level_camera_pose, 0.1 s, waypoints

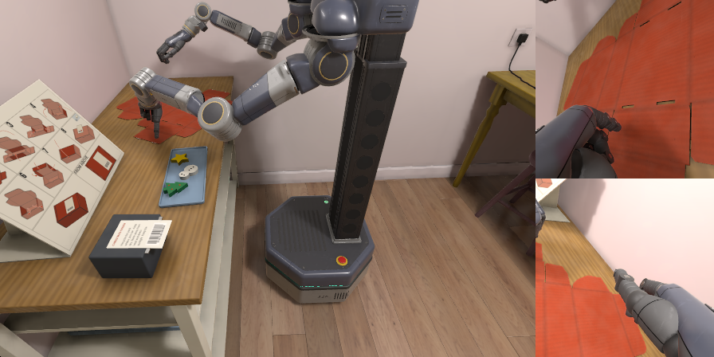R -396 393 1259, -19 98 -10, -87 -21 -44, 0, tips 64 95 79, 23 81 105, 5 84 111, -13 78 106, -31 69 91. L -418 523 956, -17 98 -4, 25 0 -97, 72, tips 15 12 123, 15 -105 124, 6 -44 75, -10 -40 66, -21 -39 60. Base. Camera 1310, -1 63 78, 100 2 0
R401598565481598490413479456000t500500500i500500500m500500500r500500500l500500500 L395631489483598496525500403072t500500500i500500500m500500500r500500500l500500500 B500500500

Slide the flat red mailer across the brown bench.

R401598565482598491413480456000r500500501l499500500 L396634489483598497525501403072i500500501 B499499500
